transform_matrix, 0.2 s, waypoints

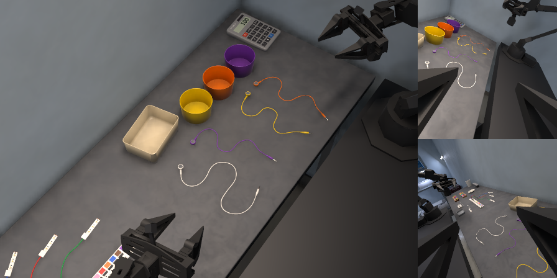R 275 -368 296, 43 89 -17, 89 -45 -9, 66. L 280 176 253, 2 -95 -32, -98 -9 20, 66. Camera -29 506 1198, 34 -45 -82, -80 -60 -1
right matrix: 0.159 0.890 0.427 0.275 0.117 -0.447 0.887 -0.368 0.980 -0.091 -0.175 0.296; gripper: 0.066
left matrix: 0.220 -0.975 0.020 0.280 -0.313 -0.090 -0.946 0.176 0.924 0.202 -0.325 0.253; gripper: 0.066

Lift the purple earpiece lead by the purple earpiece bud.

stay
